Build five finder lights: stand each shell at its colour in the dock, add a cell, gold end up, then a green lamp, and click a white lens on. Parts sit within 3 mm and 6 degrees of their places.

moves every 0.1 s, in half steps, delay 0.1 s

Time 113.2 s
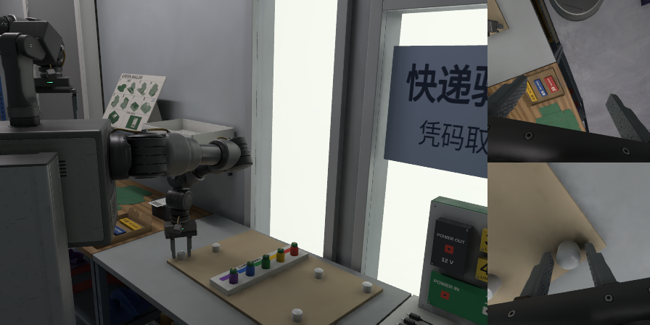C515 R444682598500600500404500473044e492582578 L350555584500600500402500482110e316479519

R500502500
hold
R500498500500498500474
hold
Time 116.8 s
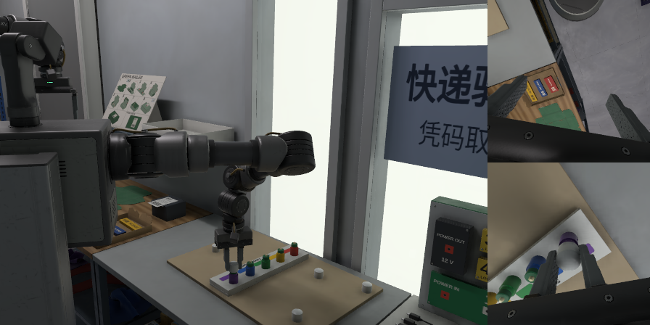C515 R492668548500600500404500473029e532566515 L350555584500600500402500482110e316479519

R498512501
hold
hold
hold
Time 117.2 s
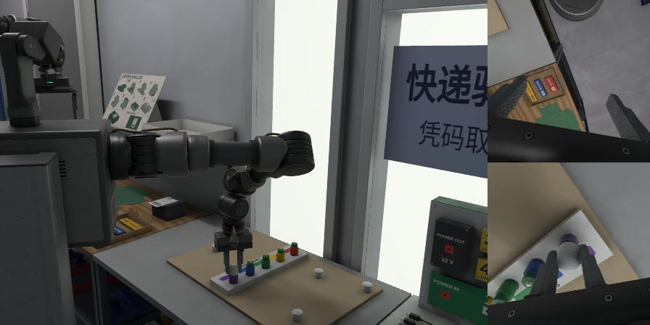C515 R492670549500600500404500473029e532567517 L350555584500600500402500482110e316479519

R500508500
R500514500
R500518500
R500522500
hold
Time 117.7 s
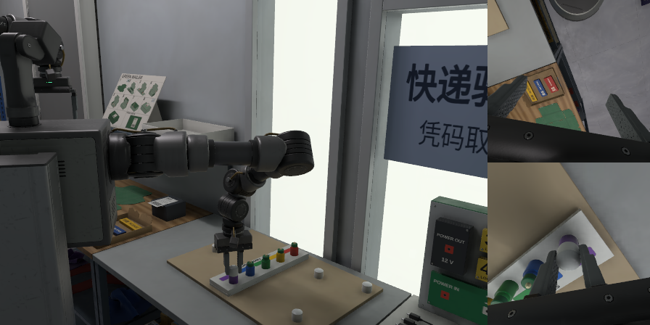C515 R492671548500600500404501473029e532567518 L350555584500600500402500482110e316479519

R502520499498500501500
hold
hold
R500510500
R502502499498500501511
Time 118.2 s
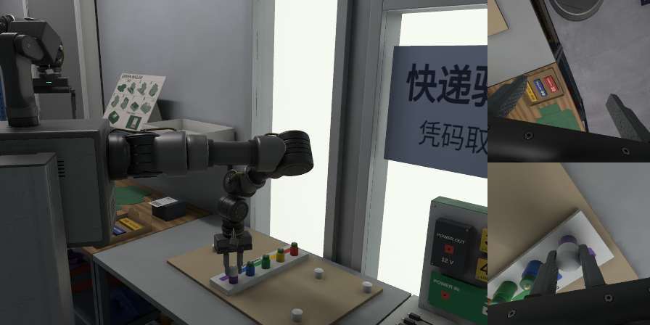C515 R491672548501600501404501473029e532567518 L349555583500600500402500482110e316479519

R502500499
hold
hold
R497494500
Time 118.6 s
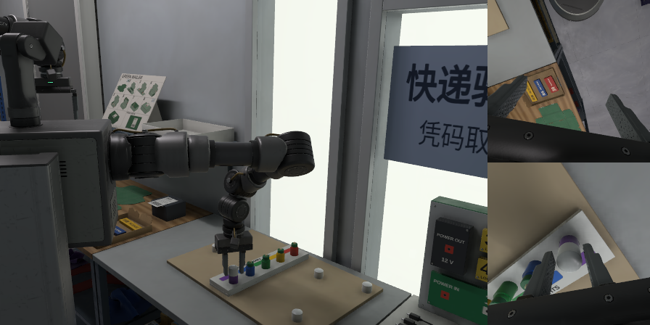C515 R492672549500600500404500473040e532567517 L350555584500600500402500482110e316479519

R498476501
R503454497e504494468
R517438486e508492438
R531438468500500500505
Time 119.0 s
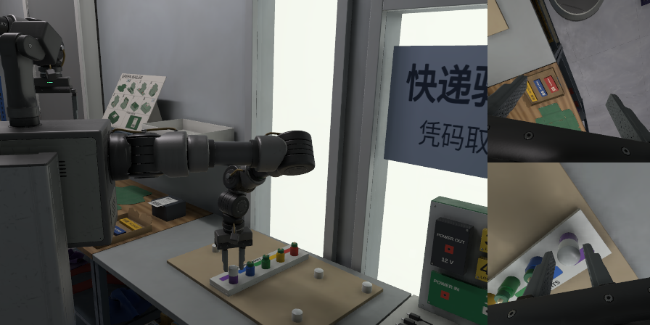C515 R492668548500600500404500473040e532566514 L350555584500600500402500482110e316479519

R549466450
R566500436
R575522431e492492392
R575530434
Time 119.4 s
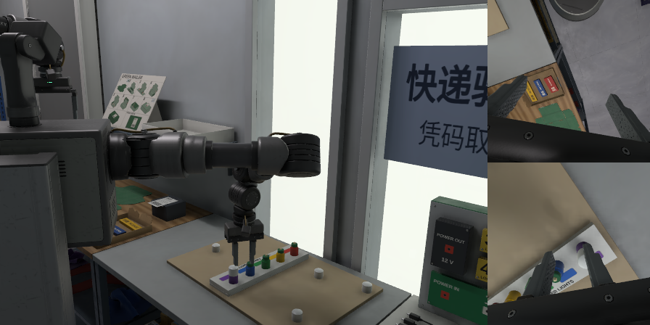C515 R502659539500600500404500473040e533563494 L350555584500600500402500482110e316479519

R573532435
R573530432
R572530431e480502430
R571530432e480506436
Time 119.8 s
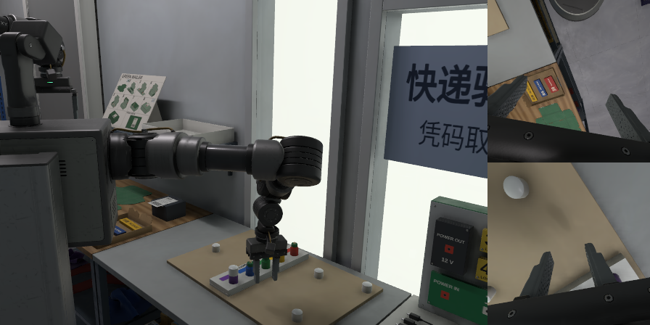C515 R518666525500600500404499473045e529562476 L350555584500600500402500482110e316479519

R566528439
R561526445
R547520457
R534514469
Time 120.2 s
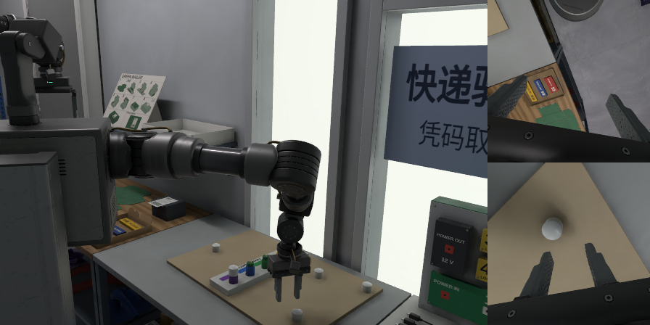C515 R532672511500600500404500473045e526563465 L350555584500600500402500482110e316478519

R518508482
hold
hold
hold
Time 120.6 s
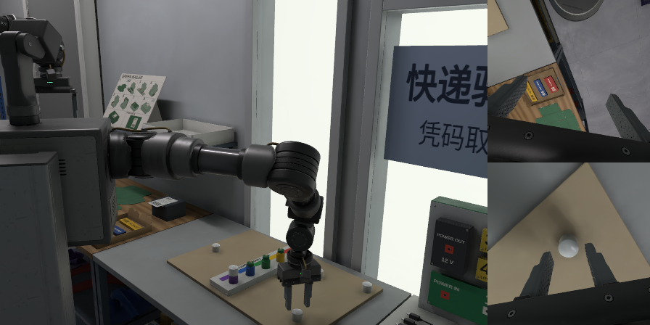C515 R537674507500600500404500473045e525563463 L350555584500600500402500482110e316478519

hold
R500514500
R500530500
R500534503
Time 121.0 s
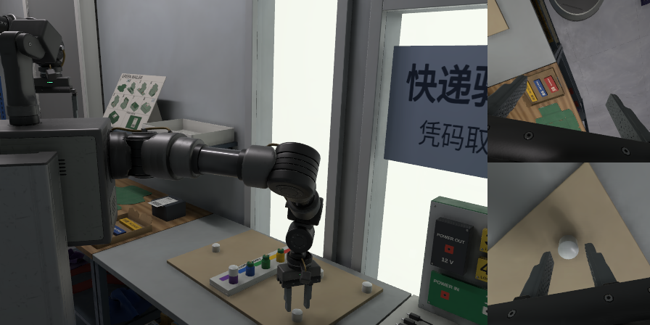C515 R537676507500600500404500473045e525564464 L350555584500600500402500482110e316478519

R501530502
R500524500e501520504
R500516500e499518498
Re500506500
